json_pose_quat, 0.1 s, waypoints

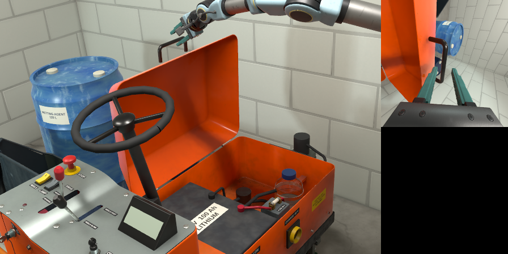R 883 -675 591, 48 -71 -52, 38 -36 85, 36. Camera 879 999 1060, -1 -89 -45, -99 5 -9
{"arm": {"position": [0.883, -0.675, 0.591], "rotation": [0.477, 0.817, 0.301, 0.118], "gripper": 0.036}}

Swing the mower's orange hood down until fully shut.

{"arm": {"position": [0.900, -0.700, 0.569], "rotation": [0.476, 0.818, 0.300, 0.120]}}
